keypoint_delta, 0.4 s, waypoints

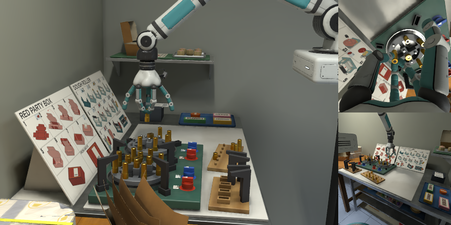R -74 341 1449, 1 100 0, -6 0 -100, 11, tips 0 -14 147, 89 -29 145, 8 11 147, -8 11 146, -89 -29 145. Base. Camera 525, 0 24 97, 100 -2 0

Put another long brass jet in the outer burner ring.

R495542499497501489499501511t500510495i500500500m495492495r504494496l500500500 B500500500
